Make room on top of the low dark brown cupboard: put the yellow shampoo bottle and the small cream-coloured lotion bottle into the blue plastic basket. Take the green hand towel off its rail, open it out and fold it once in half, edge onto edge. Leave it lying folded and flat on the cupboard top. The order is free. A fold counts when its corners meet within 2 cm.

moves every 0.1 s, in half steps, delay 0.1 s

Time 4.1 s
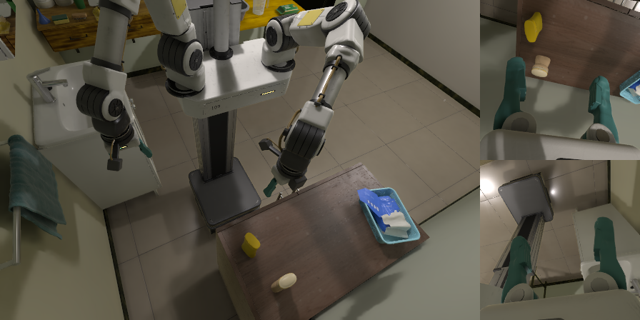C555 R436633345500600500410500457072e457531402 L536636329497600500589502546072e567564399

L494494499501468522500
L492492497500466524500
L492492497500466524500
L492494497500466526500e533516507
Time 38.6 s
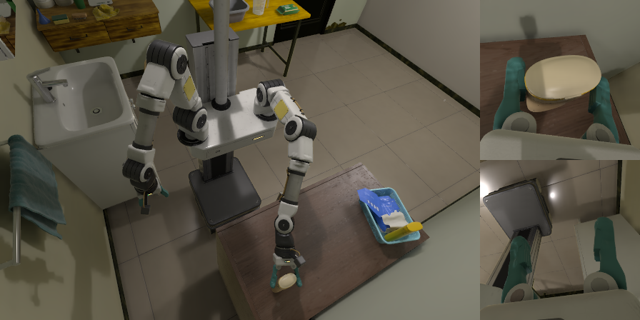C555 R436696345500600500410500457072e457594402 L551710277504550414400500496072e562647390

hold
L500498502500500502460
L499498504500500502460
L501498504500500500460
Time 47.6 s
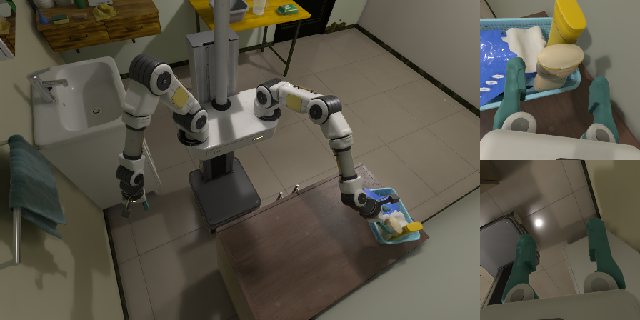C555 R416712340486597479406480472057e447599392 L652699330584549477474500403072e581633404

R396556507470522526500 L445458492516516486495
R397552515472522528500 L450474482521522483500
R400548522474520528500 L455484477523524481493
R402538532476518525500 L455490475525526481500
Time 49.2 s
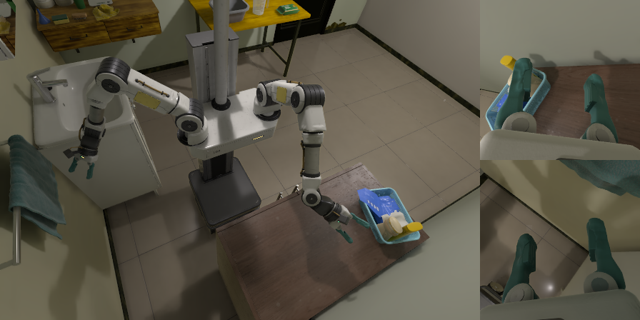C555 R346719383464569437407476527057e411618412 L610685313579526444446572456057e562621401

R427466584478504483500e467548521 L442490479518526472500
R425468580480504483500e465558521 L442492479518526474500
R426470574480502485500e464568527 L442492481518526474500
R427476554482498487500 L442494481518526474500
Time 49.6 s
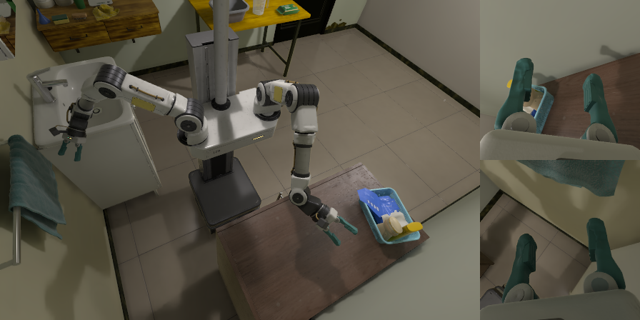C555 R332713399470563428405492532057e405627416 L598684309572519433454585475057e558620401

R428482534485492490500 L444492480518526474500
R434490506491488495500 L440492481518526474500
R445496486494486499500 L436492482516526472500
R462498480496488501500 L432494484513528470500
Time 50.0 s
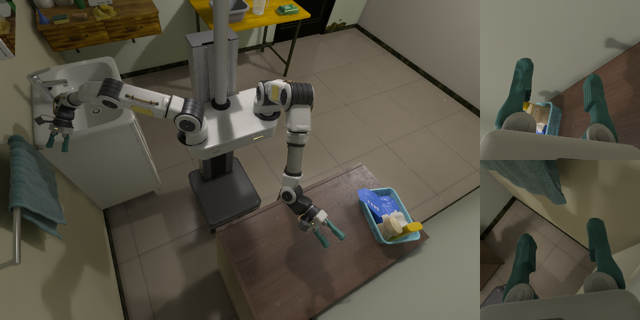C555 R318710405480559422403501526057e398644422 L586682305563515424468594493057e554619400

R476498482495492503500 L429494485511528469500
R489498490497496504500 L431494490509526469500
L431494490508526471500
L429494489509526469500
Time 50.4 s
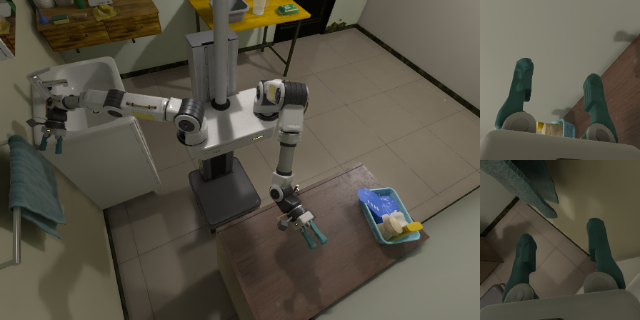C555 R314710402484558420402500520057e396658425 L572681303551509414489599504057e549619400

L431494490509526469500
L429494489509526469500
L427494489509526469500
L435494490508524473500
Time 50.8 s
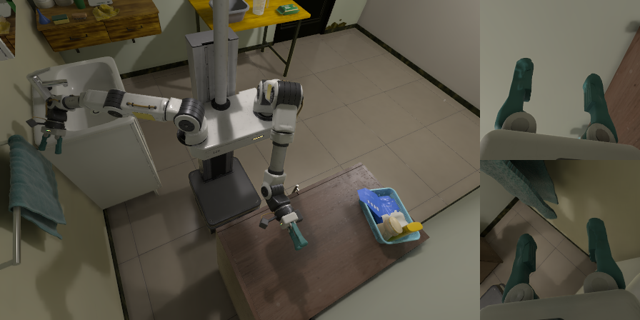C555 R314710402483558420402500520057e396659425 L559681301538505408508599509057e545619400

L445496492505522477500
L460498494505516482500
L474498496504510488500
hold
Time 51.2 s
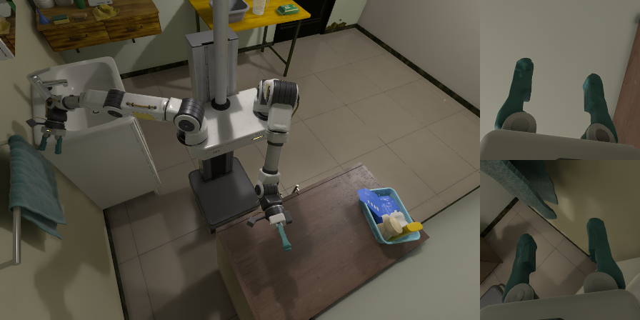C555 R314710402483558420402500520057e396658425 L547680299525504403527596511057e542619400

L498498500500502498500
hold
hold
hold
L502500502
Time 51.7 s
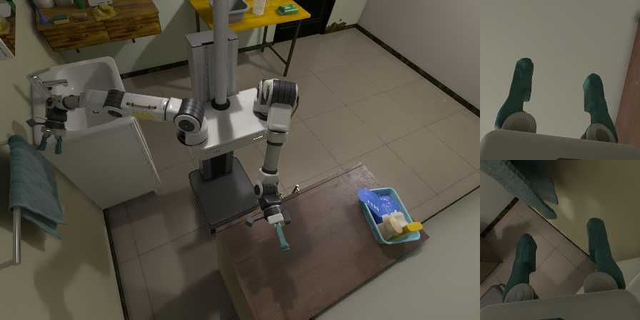C555 R314710402483558420402500520057e396658425 L546680299524504403529595511057e541618401

hold
R504496501
hold
R504496501
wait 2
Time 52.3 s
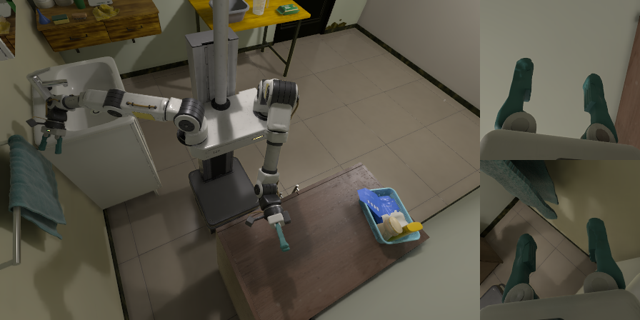C555 R314710402483558420402500520057e396658425 L546680299524504403529595511057e541618401

R503500494500500500497
R504502486500500500493
R504506474
R505508466500500500494
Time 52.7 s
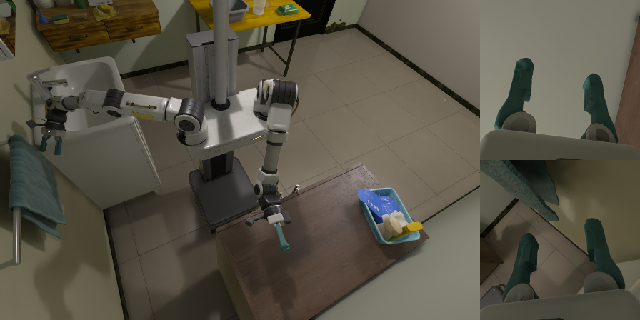C555 R314711400483558420402500520050e396657424 L546680299524504403529595511057e541618401

R508510459
R511510455
R510508461
R509506469
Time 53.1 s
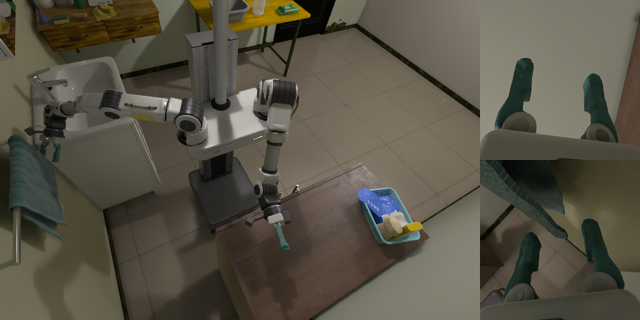C555 R315713392483557420402500520047e396655420 L546680299524504403529595511057e541618401

R507502481
R506500489
R503498496
R502498498
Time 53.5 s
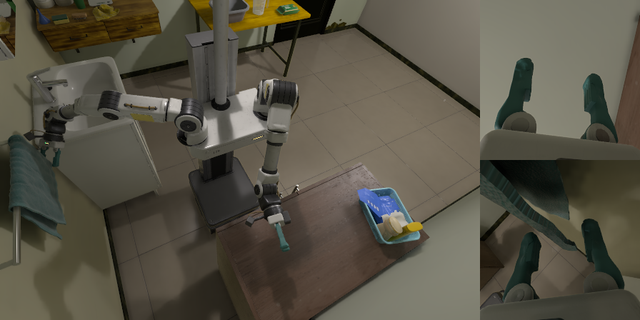C555 R316714388483558420402500520047e396653417 L546680299524504403529595511057e541618401

R502498500500500500460
R502498500500500500460
R502498500500500500460
hold
R502498502498500500460
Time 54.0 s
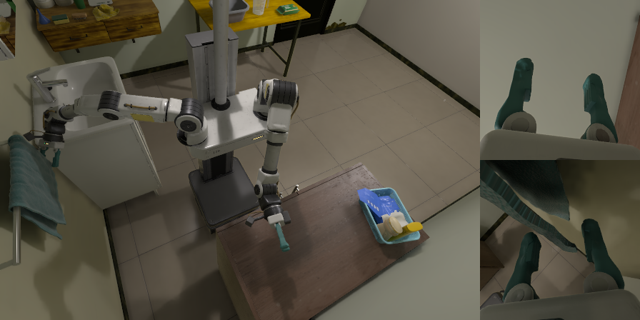C555 R316714388484558420402500520047e396653417 L546680299524504403529595511057e541618401

R502496502498500500474
hold
hold
hold
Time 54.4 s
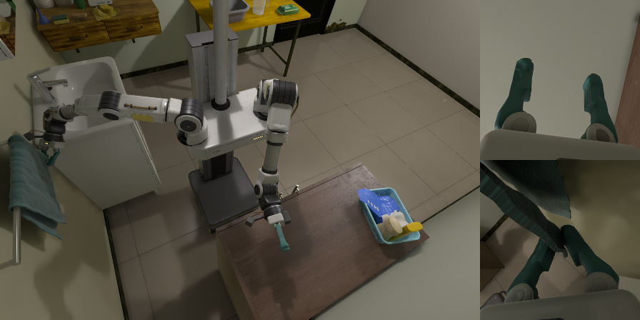C555 R316714388484557420402501520002e396653417 L546680299524504403529595511057e541618401

hold
hold
hold
hold
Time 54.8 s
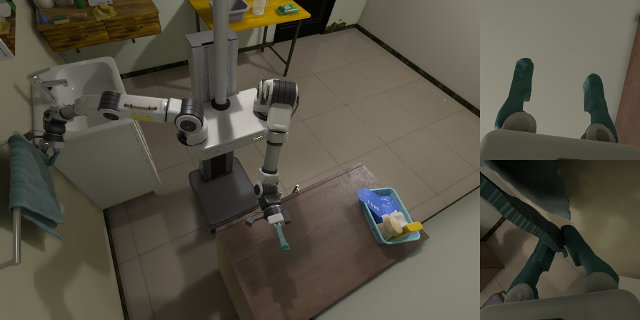C555 R316714388484557420402501520002e396653417 L546680299524504403529595511057e541618401

hold
hold
hold
hold
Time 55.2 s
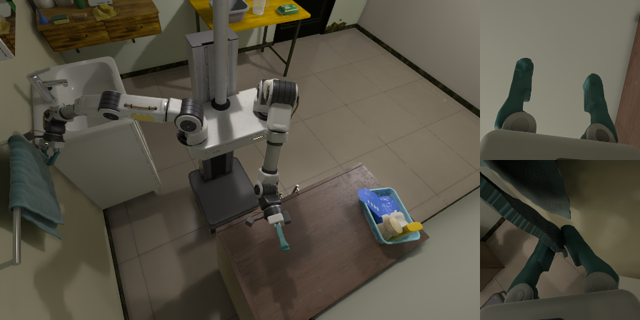C555 R316714388484557420402501520002e396653417 L546680299524504403529595511057e541618401

hold
hold
hold
hold
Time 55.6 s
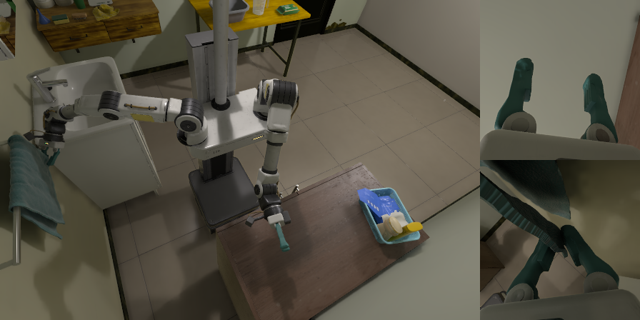C555 R316714388484557420402501520002e396653417 L546680299524504403529595511057e541618401

hold
hold
hold
hold
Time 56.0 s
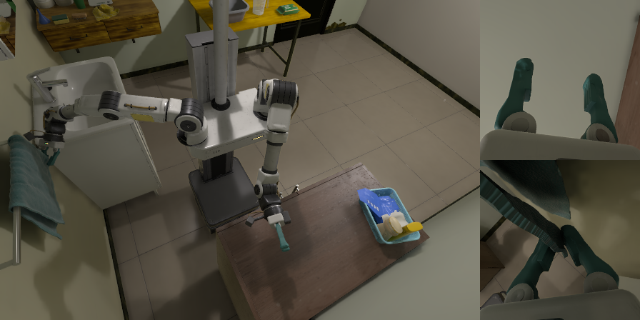C555 R316714388484557420402501520002e396653417 L546680299524504403529595511057e541618401

R508492501 L496498501500502498500
R514486500498502498500 L490498502499504496500
R524474500495502493500 L479498503499508492500
R533464499492502487500 L469498504498510488500e482502499
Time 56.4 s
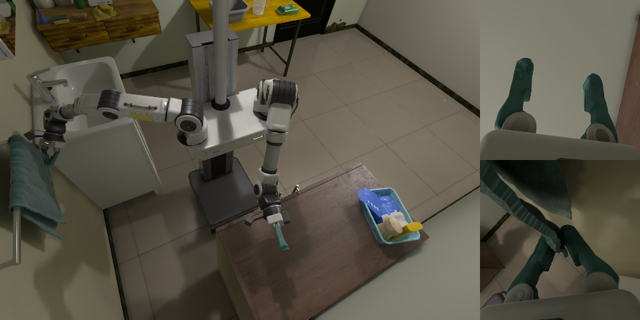C555 R317713388483557419402501521002e396651416 L545680299522504403530595511057e541618401

R544452501490504484500 L455496505497514481500
R555442500489504480500e520428501 L443498506497518477500
R563432499487504476500 L434498506498522473500
R569424498486502472500 L426496507496526471500
